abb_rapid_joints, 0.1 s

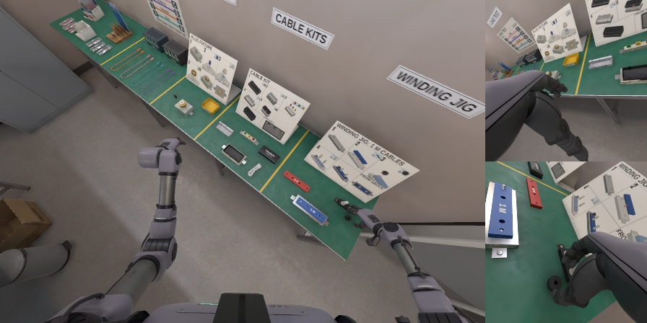R joints -23 48 69 100 -27 -64, 257 -583 57, 0 0 -100, 98 19 0, 50, tips 15 14 124, 23 79 126, 5 79 125, -11 40 66, -27 37 59. L joints 10 8 97 7 -69 1, 537 315 236, 0 0 -100, -100 0 0, 96, tips 15 12 123, 26 -105 124, 5 -106 125, -16 -106 122, -40 -102 103. Torso joints 680. Base. Camera 216 1 968, 36 1 -93, 2 -100 0
T_ROB_R: MoveAbsJ [-23.1,48.1,69.0,99.6,-27.4,-63.5], vmax, fine, tool0;
T_ROB_R: g_MoveTo 50.0;
T_ROB_R: Set_thumb [15.0,14.4,124.3];
T_ROB_R: Set_index [23.4,79.4,125.5];
T_ROB_R: Set_middle [5.0,79.3,125.1];
T_ROB_R: Set_ring [-11.3,40.0,66.4];
T_ROB_R: Set_little [-27.0,37.3,59.2];
T_ROB_L: MoveAbsJ [9.6,7.7,96.9,7.3,-69.5,1.0], vmax, fine, tool0;
T_ROB_L: g_MoveTo 96.0;
T_ROB_L: Set_thumb [15.0,12.0,123.1];
T_ROB_L: Set_index [25.9,-105.4,124.4];
T_ROB_L: Set_middle [5.0,-106.2,125.3];
T_ROB_L: Set_ring [-16.1,-106.3,121.7];
T_ROB_L: Set_little [-39.7,-102.0,103.2];
Set_torso [680.4];
Set_base [0.0,0.0,0.0];

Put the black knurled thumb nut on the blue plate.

T_ROB_R: MoveAbsJ [-20.8,46.2,65.5,100.0,-27.5,-66.3], vmax, fine, tool0;
T_ROB_R: g_MoveTo 50.6;
T_ROB_R: Set_thumb [15.0,13.8,124.4];
T_ROB_R: Set_index [23.5,79.7,125.5];
T_ROB_R: Set_middle [5.0,79.3,125.3];
T_ROB_R: Set_ring [-11.3,39.7,66.5];
T_ROB_R: Set_little [-27.0,37.3,58.9];
T_ROB_L: MoveAbsJ [9.6,7.6,96.9,7.2,-69.4,1.0], vmax, fine, tool0;
Set_base [0.0,-0.1,0.0];
